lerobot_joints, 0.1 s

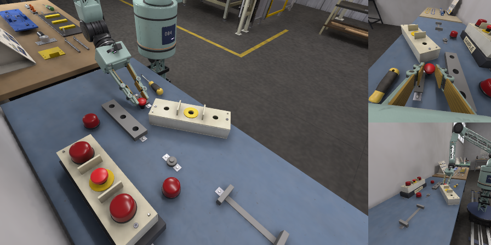R joints 66 57 124 115 55 -1, 550 -561 49, 82 -1 -57, -1 -100 0, 39. Torso joints 226. Base. Camera 1085 -895 569, -43 53 -74, 72 69 8
{"j1.pos": 66.5, "j2.pos": 56.7, "j3.pos": 123.8, "j4.pos": 114.5, "j5.pos": 55.4, "j6.pos": -0.5, "grip.pos": 22, "t1.pos": 225.9, "forward.pos": 0.0, "left.pos": 0.0, "turn_left.pos": 0.0}

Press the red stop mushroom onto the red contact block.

{"j1.pos": 66.5, "j2.pos": 56.7, "j3.pos": 123.8, "j4.pos": 114.5, "j5.pos": 55.4, "j6.pos": -0.5, "grip.pos": 16, "t1.pos": 225.9, "forward.pos": 0.1, "left.pos": 0.0, "turn_left.pos": 0.0}
